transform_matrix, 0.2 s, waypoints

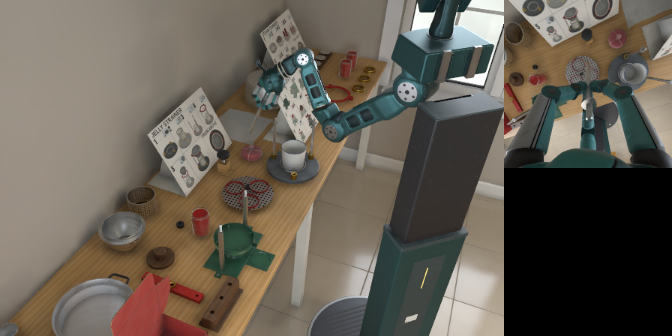R 499 327 1208, 28 22 -93, -6 -97 -25, 5, tips 0 -10 151, 10 6 152, -10 6 152. Base. Camera -1012 856 2144, 75 -24 -61, -31 -95 0
matrix: 0.957 -0.064 0.284 0.499 -0.131 -0.966 0.225 0.327 0.260 -0.252 -0.932 1.208; gripper: 0.005; thumb: 0.000 -0.010 0.151; index: 0.010 0.006 0.152; middle: -0.010 0.006 0.152
base: 0.000 0.000 0.000

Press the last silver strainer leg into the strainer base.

matrix: 0.956 -0.064 0.285 0.498 -0.131 -0.966 0.225 0.328 0.261 -0.252 -0.932 1.209; gripper: 0.020; thumb: 0.000 0.012 0.137; index: -0.019 -0.011 0.129; middle: 0.019 -0.011 0.129
base: -0.006 0.000 -0.092
